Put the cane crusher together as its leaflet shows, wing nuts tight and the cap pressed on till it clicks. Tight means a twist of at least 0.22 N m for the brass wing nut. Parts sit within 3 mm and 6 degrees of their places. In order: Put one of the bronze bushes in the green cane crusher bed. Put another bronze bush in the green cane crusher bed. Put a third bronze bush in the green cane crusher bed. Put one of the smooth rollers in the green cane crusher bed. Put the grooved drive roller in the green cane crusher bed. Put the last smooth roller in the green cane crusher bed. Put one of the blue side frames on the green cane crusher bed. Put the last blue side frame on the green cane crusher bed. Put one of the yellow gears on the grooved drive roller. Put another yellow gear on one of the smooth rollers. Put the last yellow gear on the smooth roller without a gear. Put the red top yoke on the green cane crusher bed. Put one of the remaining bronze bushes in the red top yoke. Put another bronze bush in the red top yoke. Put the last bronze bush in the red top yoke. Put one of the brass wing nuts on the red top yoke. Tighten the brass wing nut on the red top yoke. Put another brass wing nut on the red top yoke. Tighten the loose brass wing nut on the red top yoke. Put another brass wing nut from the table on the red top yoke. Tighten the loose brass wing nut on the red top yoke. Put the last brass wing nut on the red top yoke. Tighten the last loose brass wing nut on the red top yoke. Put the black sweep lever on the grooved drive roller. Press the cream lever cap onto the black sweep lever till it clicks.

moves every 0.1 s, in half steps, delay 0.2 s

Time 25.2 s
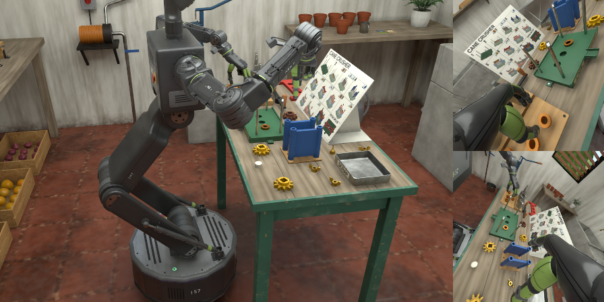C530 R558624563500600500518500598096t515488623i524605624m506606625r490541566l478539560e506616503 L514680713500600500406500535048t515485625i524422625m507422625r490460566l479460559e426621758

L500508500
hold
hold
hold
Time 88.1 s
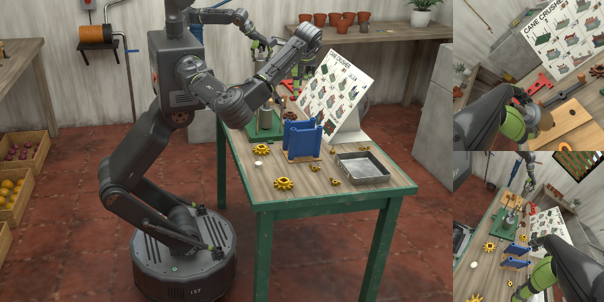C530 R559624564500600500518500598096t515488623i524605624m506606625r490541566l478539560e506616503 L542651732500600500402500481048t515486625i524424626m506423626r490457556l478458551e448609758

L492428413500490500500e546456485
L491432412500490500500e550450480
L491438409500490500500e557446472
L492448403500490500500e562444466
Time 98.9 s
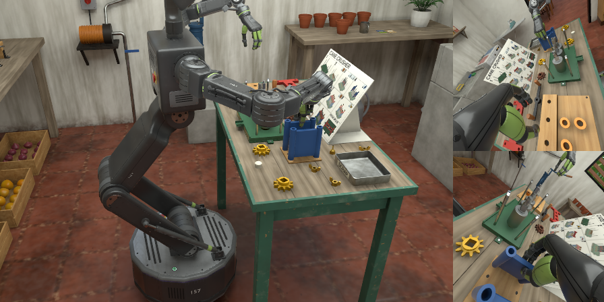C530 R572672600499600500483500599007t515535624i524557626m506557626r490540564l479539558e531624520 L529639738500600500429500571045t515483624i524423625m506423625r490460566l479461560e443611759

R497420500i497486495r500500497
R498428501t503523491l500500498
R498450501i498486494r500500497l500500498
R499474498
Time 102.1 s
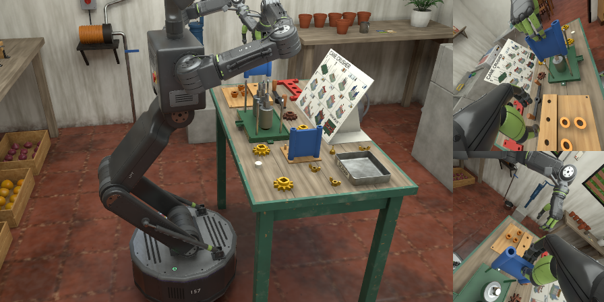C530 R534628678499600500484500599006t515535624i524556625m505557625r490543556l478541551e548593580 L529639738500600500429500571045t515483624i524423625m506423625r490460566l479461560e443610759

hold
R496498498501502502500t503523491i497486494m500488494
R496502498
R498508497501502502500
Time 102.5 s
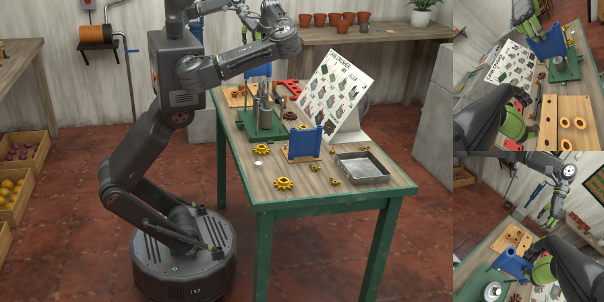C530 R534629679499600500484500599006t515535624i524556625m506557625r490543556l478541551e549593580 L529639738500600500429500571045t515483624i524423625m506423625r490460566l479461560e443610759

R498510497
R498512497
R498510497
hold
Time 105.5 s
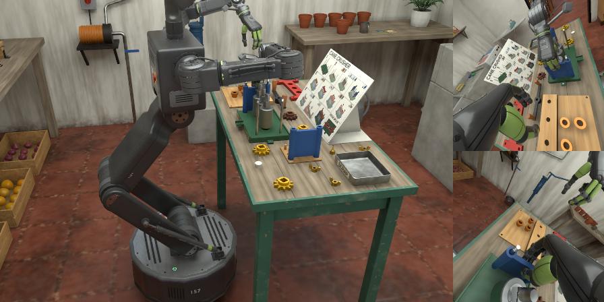C530 R533669678498600501485499599011t514532624i523558625m506559625r490543556l478541551e553612580 L529639738500600500429500571045t515483624i524423625m506423625r490460566l479461560e443610759

Ri500503500r500498507l501498506
Rr500500504l500499503
Rr500500504
Rr500500502l500500502
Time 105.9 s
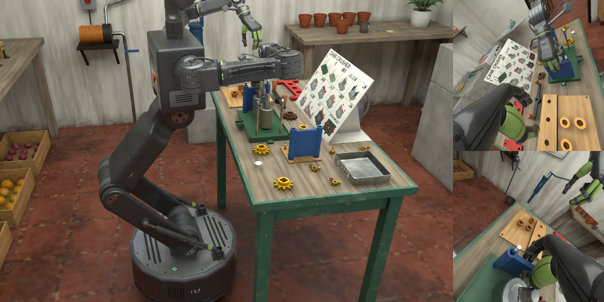C530 R533669678498600501485499599021t515529624i523565625m506565625r490541561l478540555e553612580 L529639738500600500429500571045t515483624i524423625m506423625r490460566l479461560e443610759

Rr500500502
Rr500500502
R500494497l501500502
R500474497r500499501
R499450498
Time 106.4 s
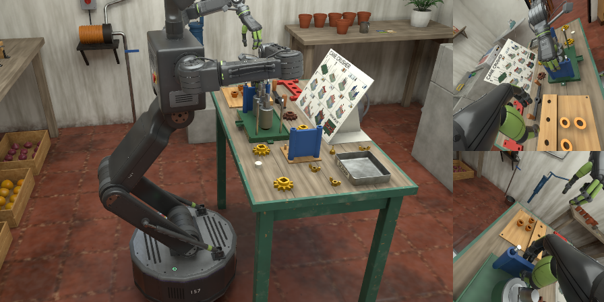C530 R533669678498600501485499599021t515529624i523565625m506565625r490541565l478540558e553612580 L529639738500600500429500571045t515483624i524423625m506423625r490460566l479461560e443610759

R498422497r500499501
R501400492t500496500i500504500m500504500e492452493
R511398472e491452474
R520414447e492466453
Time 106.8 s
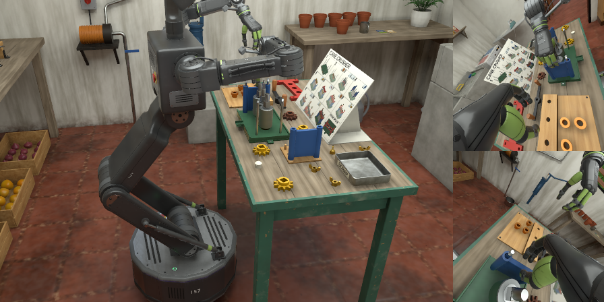C530 R534657678498600501485499599021t515529624i523565625m506565625r490540566l479540559e552604578 L529639738500600500429500571045t515483624i524423625m506423625r490460566l479461560e443610759

R528448421e494492429
R537480402e493510410
R541504394498498501500e489524406
R539514396e484528409
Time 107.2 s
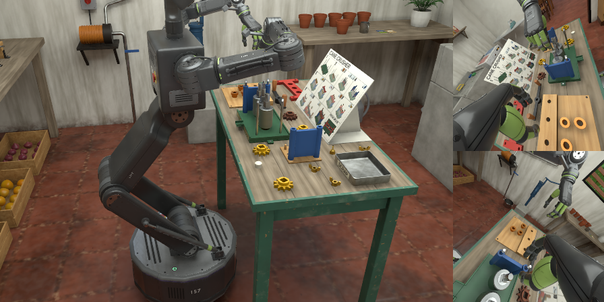C530 R539642665499600501485499599029t515525624i523569625m506569625r490540566l479540559e550601563 L529639738500600500429500571045t515483624i524423625m506423625r490460566l479461560e443610759

R539518398e479532413
R539518398e472532413
R537518397e466528418
R539518396500498500500e461526422
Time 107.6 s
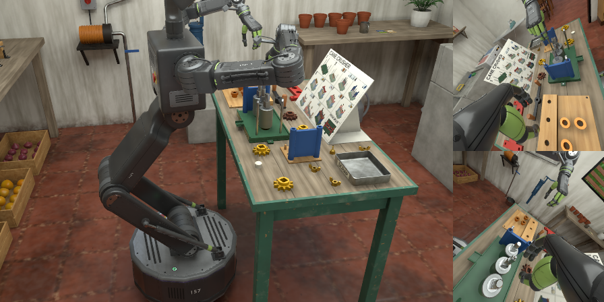C530 R548645643499600501485499599029t515525624i523569625m506569625r490540566l479540559e546608543 L529639738500600500429500571045t515483624i524423625m506423625r490460566l479461560e443610759

R539518396e459526428
R540516397e459522438
R541516399e459520446
R540516400499498498500e458514451
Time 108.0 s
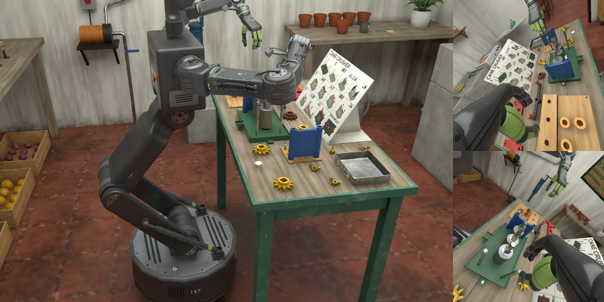C530 R558649621499600501484499599029t515525624i523569625m506569625r490540566l479540559e536614526 L529639738500600500429500571045t515483624i524423625m506423625r490460566l479461560e443610759

R539518398
R539516398
R540518400
R536522408500498500500
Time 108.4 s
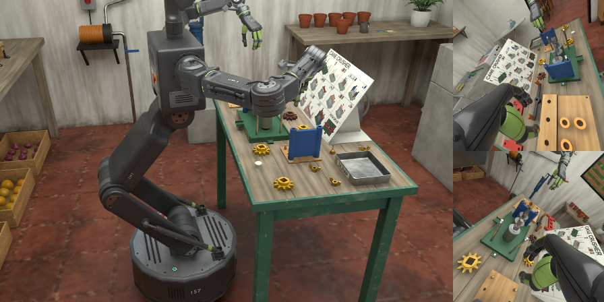C530 R567653599500600501483499599029t515525624i523569625m506569625r490540566l479540559e527617516 L529639738500600500429500571045t515483624i524423625m506423625r490460566l479461560e443610759

R522532439
R508538474
R501526494
hold
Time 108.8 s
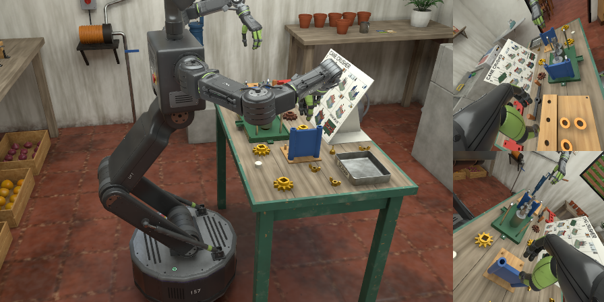C530 R574660582500600501483499598029t515525624i523569625m506569625r490540566l479540559e523620513 L529639738500600500429500571045t515483624i524423625m506423625r490460566l479461560e443610759

R497498500
hold
R499500498
R504512502
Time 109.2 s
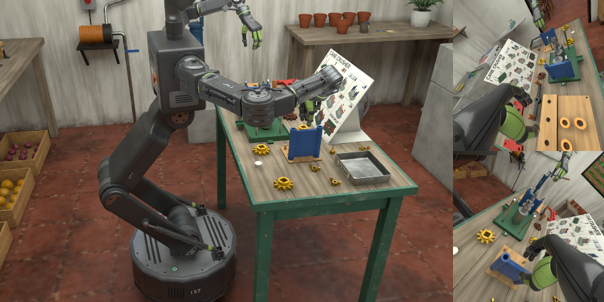C530 R574662582500600500483500598029t515525624i523569625m506569625r490540566l479540559e523620513 L529639738500600500429500571045t515483624i524423625m506423625r490460566l479461560e443610759

R508526504500502500500
R507534502
R503536500e504502502
R500532500
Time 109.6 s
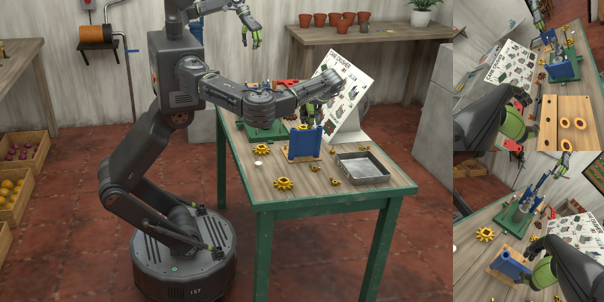C530 R575667583500600500483500599029t515525624i523569625m506569625r490540566l479540559e524621514 L529639738500600500429500571045t515483624i524423625m506423625r490460566l479461560e443610759

R499526498
R499516498
hold
hold
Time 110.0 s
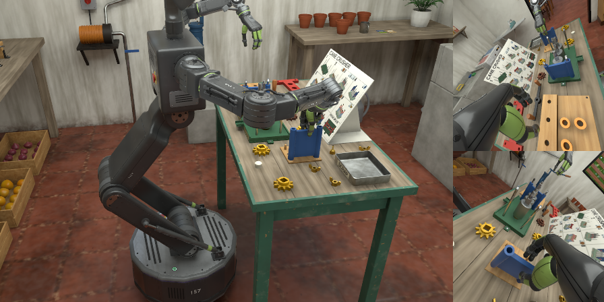C530 R576673583500600500483500599029t515525624i523569625m506569625r490540566l479540559e524622514 L529639738500600500429500571045t515483624i524423625m506423625r490460566l479461560e443610759

Rt500506500i500495500m500495500
hold
Rt500506500i500495500m500495500
Rt500505500i500495500m500495500
Rt500504500i500495500m500495500
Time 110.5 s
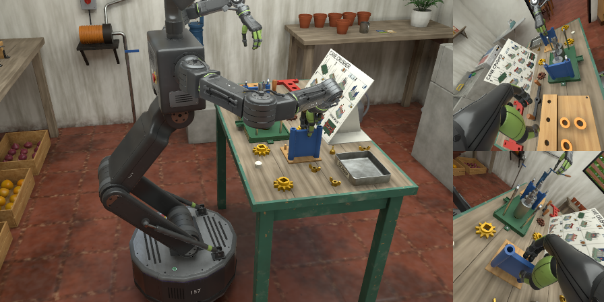C530 R576673583500600500483500599020t515530624i523564626m506564625r490540566l479540559e525622514 L529639738500600500429500571045t515483624i524423625m506423625r490460566l479461560e443610759

Rt500504500i500495500m500495500
Rt500504500i500494500m500495500
Rt500505500i500494500m500494500
Rt500505498i500497498m500497498r500500499
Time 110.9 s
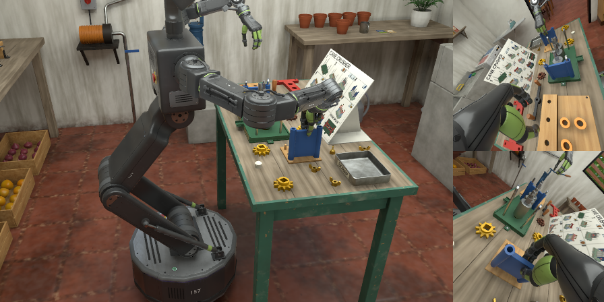C530 R576673583500600500483500599010t515534625i523559626m506559626r490540566l479540559e525622514 L529639738500600500429500571045t515483624i524423625m506423625r490460566l479461560e443610759

Rt501515494i499494497m499494496r500500497l500500498
Rt503524490i498491495m499491494
Rt503524490i498489496m499490495r500500497l501500497
Rm499489495r500500497
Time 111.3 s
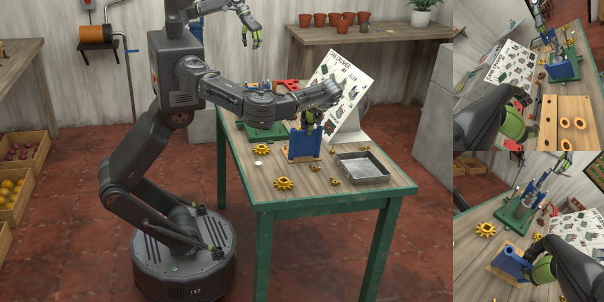C530 R576673583500600500483500599007t515535624i524558625m506558625r490540565l478540558e525622514 L529639738500600500429500571045t515483624i524423625m506423625r490460566l479461560e443610759

R497496500i498488496l501501498
R497492500r500500497l500500498
R497478500l500500498
R499460498r500501497l500500498
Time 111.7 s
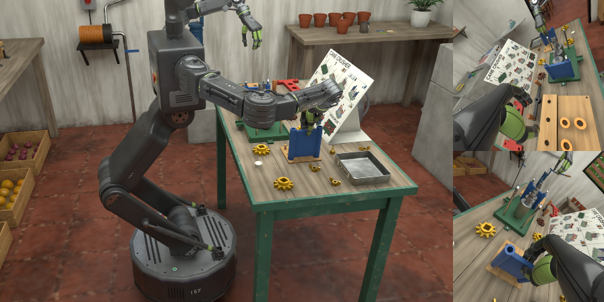C530 R576673583500600500483500599007t515536624i524558625m505558625r490540561l479540555e524622514 L529639738500600500429500571045t515483624i524423625m506423625r490460566l479461560e443610759

R500436500
R498420501r500501497l500501498
R498430501
R498450501
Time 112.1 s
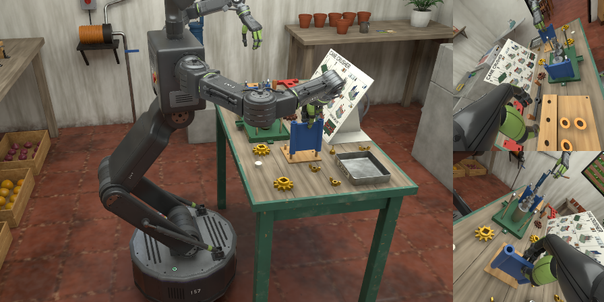C530 R576661583500600500483500599006t515536624i524558626m505558625r490541558l478540553e524620514 L529639738500600500429500571045t515483624i524423625m506423625r490460566l479461560e443610759

R500474500i497488495r500501499l500501499
hold
R497496500
Rr500501499l500500499
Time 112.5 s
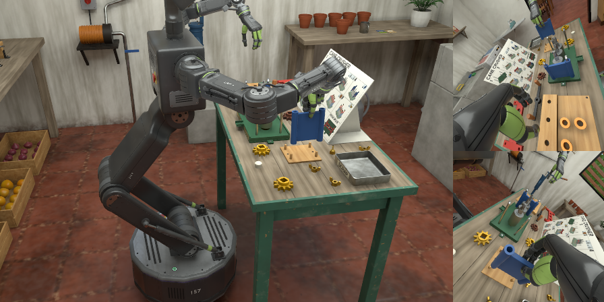C530 R576655583500600500483500599006t515536624i524558625m505558625r490542557l478542552e525618514 L529639738500600500429500571045t515483624i524423625m506423625r490460566l479461560e443610759

hold
hold
hold
R497496502
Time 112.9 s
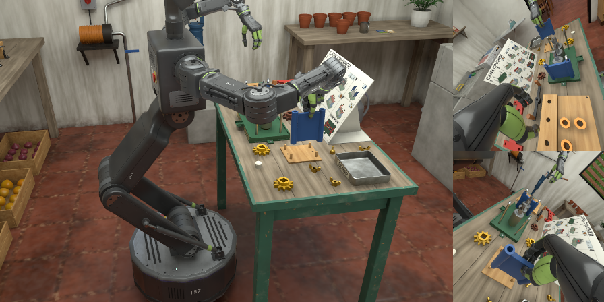C530 R576655583500600500483500599006t515536624i523558625m505558625r490542556l478542551e525618514 L529639738500600500429500571045t515483624i524423625m506423625r490460566l479461560e443610759

hold
hold
hold
R494476505
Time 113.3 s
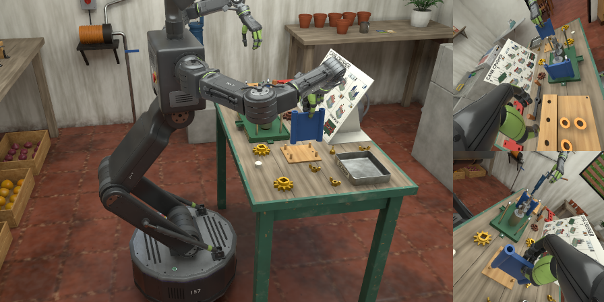C530 R576656583500600500483500599006t515536624i523558625m505558625r490542556l478542551e525618514 L529639738500600500429500571045t515483624i524423625m506423625r490460566l479461560e443610759

R488458514
R469448536e504480505
R453448558
R443446568
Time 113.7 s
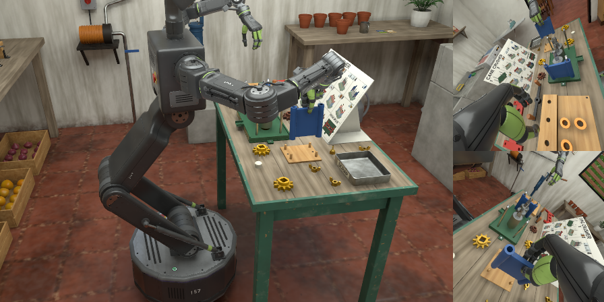C530 R573649587500600500483500599006t515536624i523558625m505558625r490542556l478542551e526616515 L529639738500600500429500571045t515483624i524423625m506423625r490460566l479461560e443610759

R443448570
R443448570500498500500
R443448568
R443448568t502522491i498487495r499501500e524470529
